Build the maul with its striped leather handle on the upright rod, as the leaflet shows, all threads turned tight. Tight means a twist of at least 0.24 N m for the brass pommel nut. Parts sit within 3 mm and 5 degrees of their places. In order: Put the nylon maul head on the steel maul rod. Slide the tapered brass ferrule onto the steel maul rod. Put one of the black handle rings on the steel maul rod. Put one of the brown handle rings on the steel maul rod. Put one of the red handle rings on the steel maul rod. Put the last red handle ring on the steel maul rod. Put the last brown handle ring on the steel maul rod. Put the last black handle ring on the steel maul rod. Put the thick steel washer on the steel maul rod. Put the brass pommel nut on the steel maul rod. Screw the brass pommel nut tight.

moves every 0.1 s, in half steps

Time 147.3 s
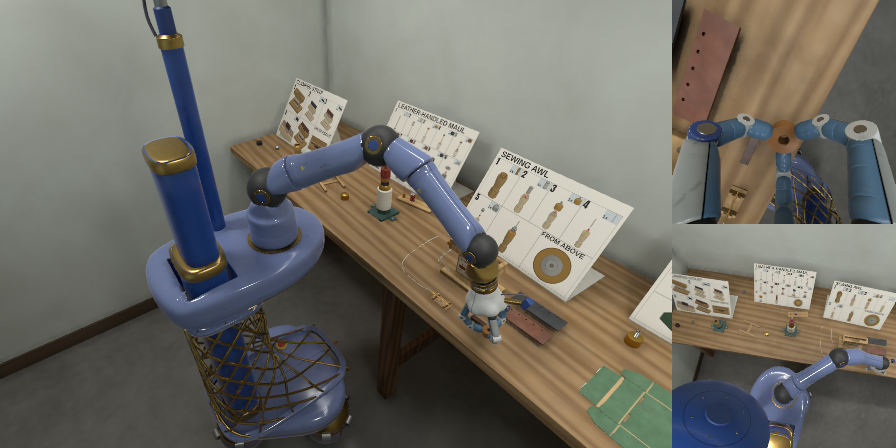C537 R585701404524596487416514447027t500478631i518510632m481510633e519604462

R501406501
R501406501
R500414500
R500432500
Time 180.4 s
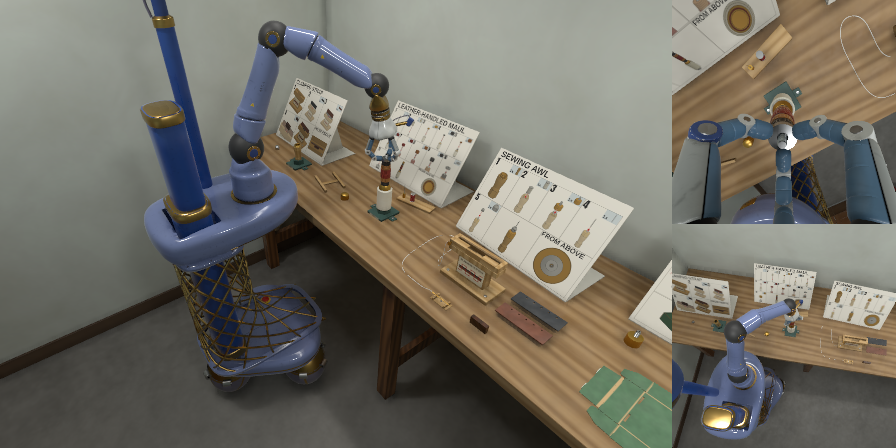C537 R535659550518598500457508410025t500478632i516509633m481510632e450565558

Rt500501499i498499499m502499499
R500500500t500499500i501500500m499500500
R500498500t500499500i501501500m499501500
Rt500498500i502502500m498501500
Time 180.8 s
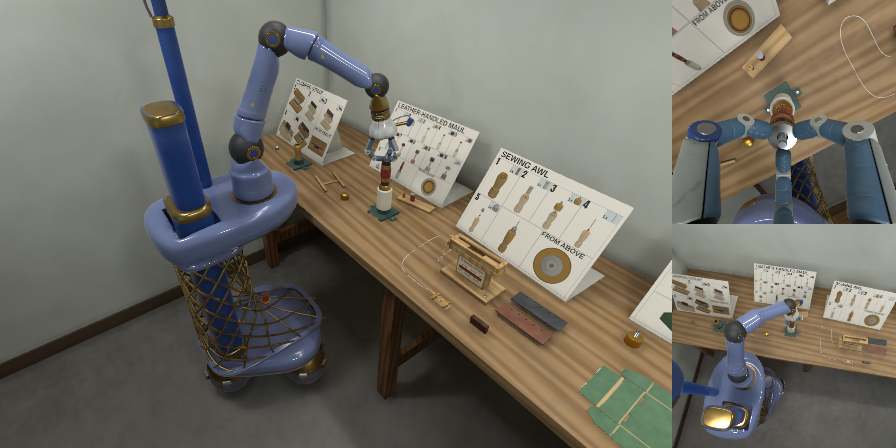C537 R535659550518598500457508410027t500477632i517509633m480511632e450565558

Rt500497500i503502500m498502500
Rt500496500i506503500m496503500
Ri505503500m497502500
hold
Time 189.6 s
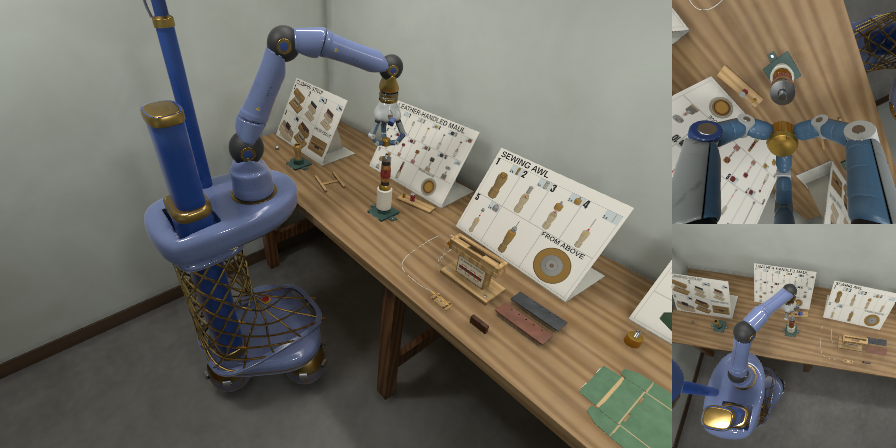C537 R534650560499600500411499546026t500478632i517510632m481511632e457567552

hold
hold
R497500483501500499500m511493492
R497502466
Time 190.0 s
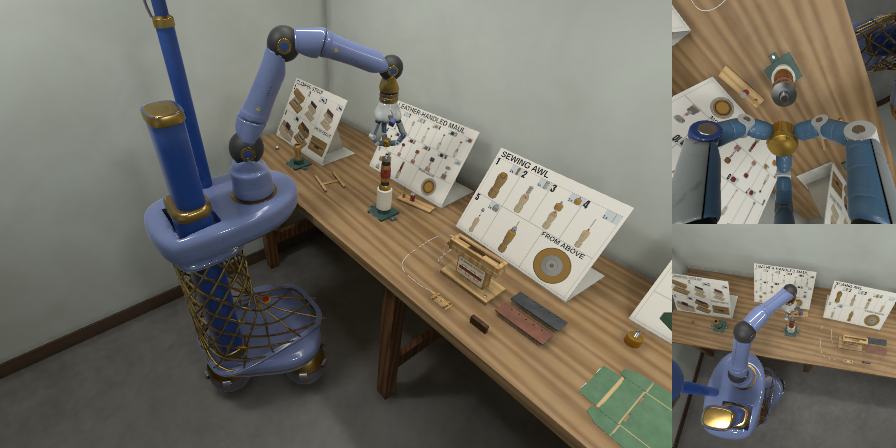C537 R535650559500600500411500546026t500478632i517510632m481511632e457567551

R500504458
R500506460
R500510475
R499512487
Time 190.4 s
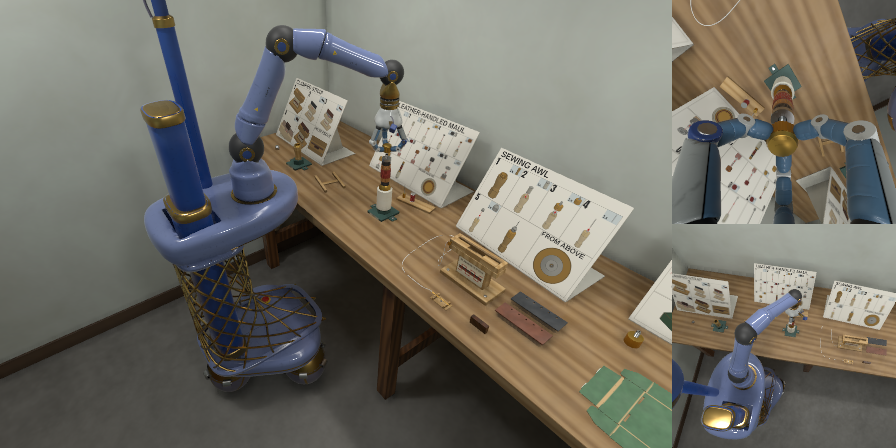C537 R534651551500600501411500546026t500478632i517510632m481510632e457566549

R500514497
R500516500
R500516500
R500514500
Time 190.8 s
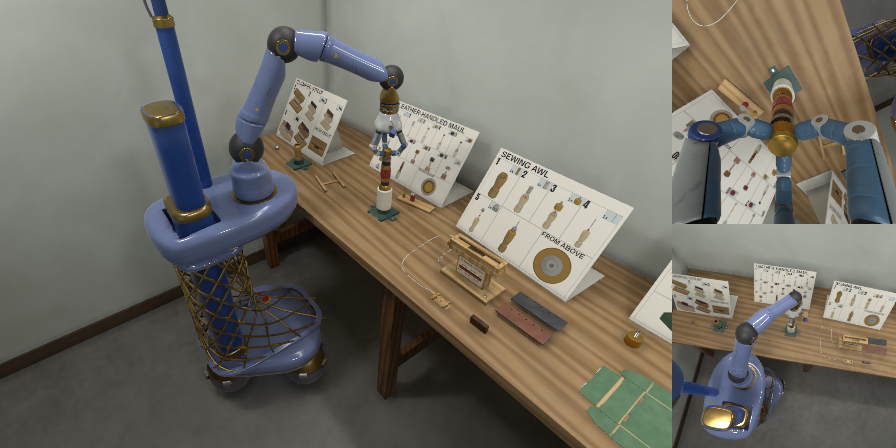C537 R534655551500600500411500546026t500478632i517510632m481510632e458567549

R500508500
hold
hold
R500502500500524500500
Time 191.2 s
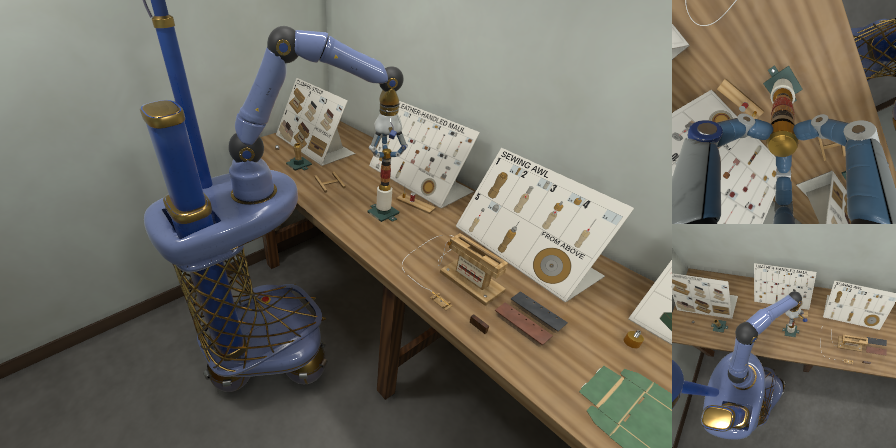C537 R535656551500600500411500546026t500478632i517510632m481510631e458567549

R500502500500550500500
R500502500500578500500e500502517
R500502500500600500500
R500502500499612501500
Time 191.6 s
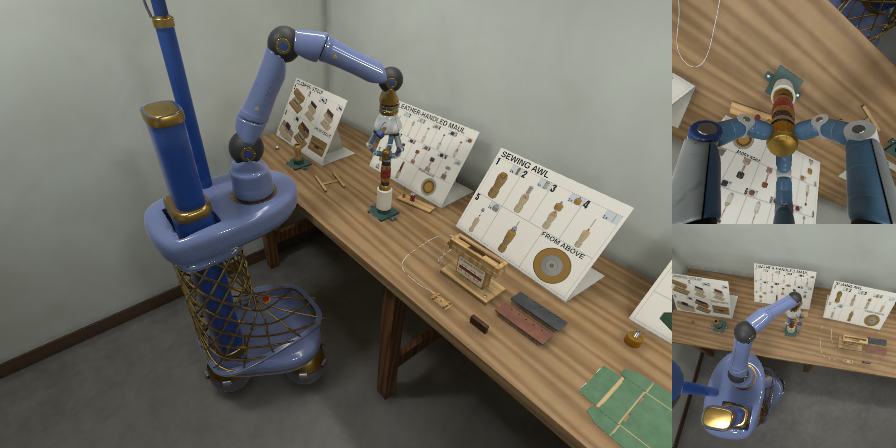C537 R535656551501600501445500584026t500478632i518510632m481511631e457567552

R500502500499614501500
R500502500500612500500
R499502499500612500500
R499502499500612500500
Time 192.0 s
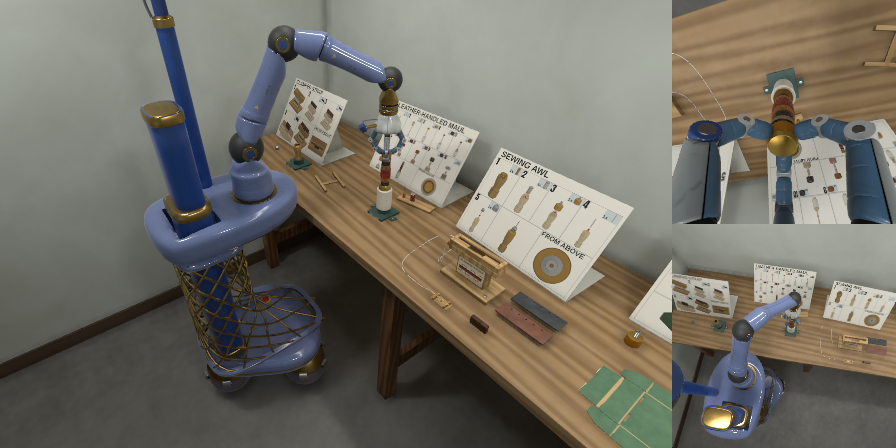C537 R535656551501600500523500597026t500478632i518510632m482511631e457567555

R500502500499612501500
R500502500501614501500
R500502500500614500500e503506525
R499502499500614500500
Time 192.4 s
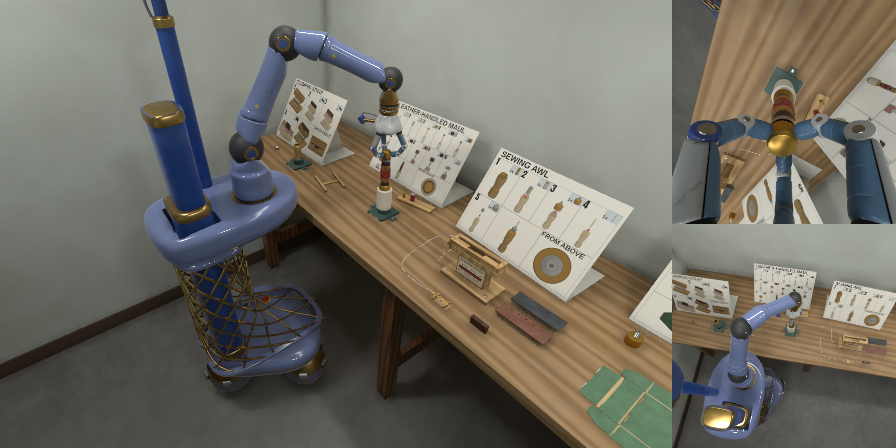C537 R535656551501600500587499550026t500478632i518510632m482511631e457568559

R500502500499612501500
R500502497499612501500
R500502500500612500500
R499502501500614500500m510492493
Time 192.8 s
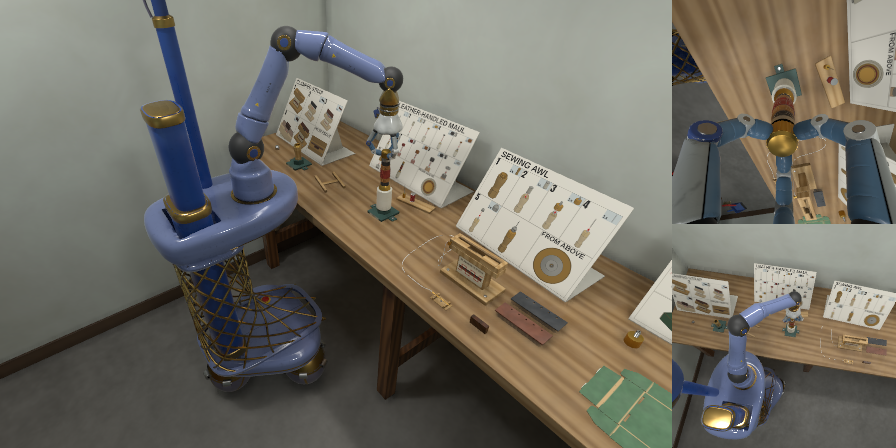C537 R535656551501600500596499472026t500478632i518510632m482511631e458570563

R499502499500614500500e504512533
R500500500500612500500
R500500500500612500500
R500500500500612500500
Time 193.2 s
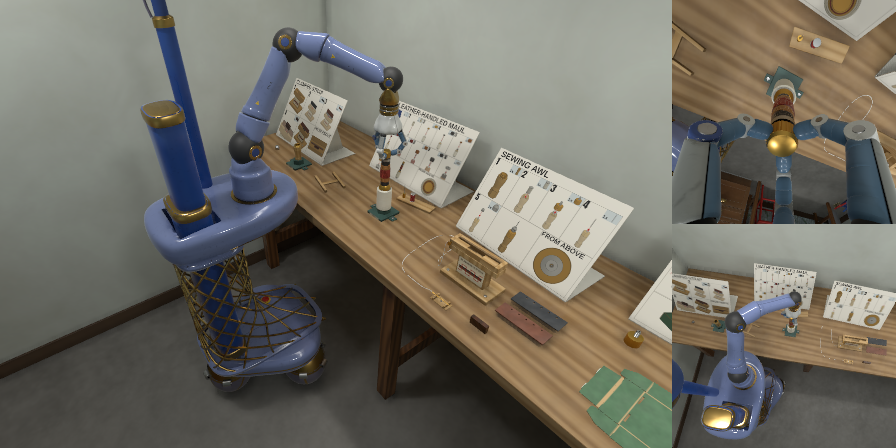C537 R535656551500600500545500411026t500478632i518510632m481510631e458572570

R500500500500612500500
R500500500500612500500
R500500500499612501500e508524540
R500500500499610501500
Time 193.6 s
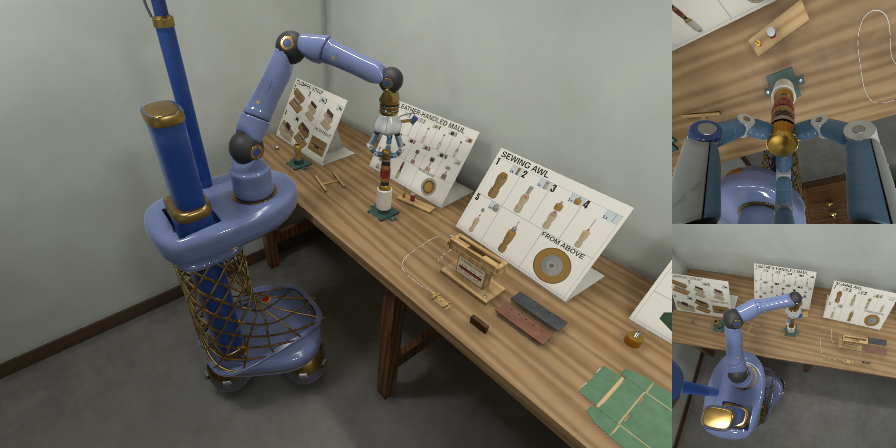C537 R535656551500600500466500406026t500478632i518510632m481510632e460576576

R499500501500610500500
R499500499500612500500
R500500500500612500500
R500500500500610500500e513534538
